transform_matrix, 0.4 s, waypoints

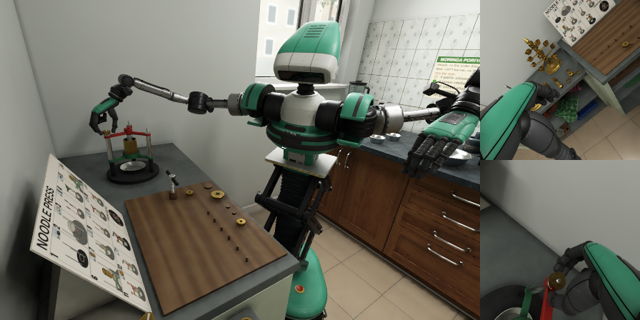R 516 -653 231, -1 0 -100, 94 -33 -1, 32, tips 14 23 124, 24 70 125, 7 71 125, -10 42 62, -21 39 57. L 322 412 321, 1 0 -100, -87 50 -1, 96, tips 15 12 123, 21 -106 124, 4 -106 125, -13 -107 122, -28 -104 102. Base. Camera 1003 339 539, -77 -51 -39, -57 82 5
right matrix: 0.327 0.945 -0.011 0.516 0.945 -0.327 -0.002 -0.653 -0.006 -0.010 -1.000 0.231; gripper: 0.032; thumb: 0.014 0.023 0.124; index: 0.024 0.070 0.125; middle: 0.007 0.071 0.125; ring: -0.010 0.042 0.062; little: -0.021 0.039 0.057
left matrix: -0.498 -0.867 0.008 0.322 -0.867 0.498 -0.002 0.412 -0.002 -0.007 -1.000 0.321; gripper: 0.096; thumb: 0.015 0.012 0.123; index: 0.021 -0.106 0.124; middle: 0.004 -0.106 0.125; ring: -0.013 -0.107 0.122; little: -0.028 -0.104 0.102
base: 0.000 0.000 0.000

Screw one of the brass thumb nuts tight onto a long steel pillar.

right matrix: -0.243 0.970 0.000 0.517 0.970 0.243 0.000 -0.655 0.000 0.000 -1.000 0.231; gripper: 0.024; thumb: 0.015 0.028 0.124; index: 0.024 0.069 0.125; middle: 0.007 0.067 0.125; ring: -0.010 0.040 0.066; little: -0.021 0.039 0.060
left matrix: -0.498 -0.867 0.007 0.322 -0.867 0.498 -0.001 0.411 -0.003 -0.007 -1.000 0.321
